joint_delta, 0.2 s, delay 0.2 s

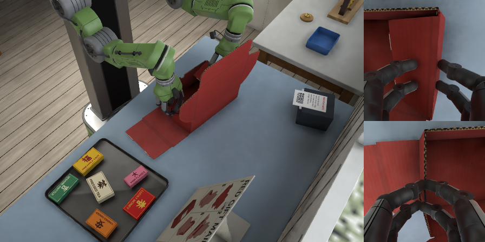R joints -6 7 27 85 119 160 32, 509 -120 83, 1 14 -99, 4 99 14, 0, tips 18 -3 146, 18 6 146, -18 -1 143, -18 -12 148. L joints -1 -5 52 64 142 141 41, 510 125 79, 0 -27 -96, 1 96 -27, 28, tips 18 26 145, 18 -18 143, -18 -18 143, -18 25 145. Torso joints 696. Base. Camera 1061 -603 976, -43 42 -80, 69 73 1

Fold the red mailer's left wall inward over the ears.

R499504488501508491507500t500505498i500490496m500497499r500512495 L457503499489434487525522t500504502i500481504m500487504r500506502 B500500500
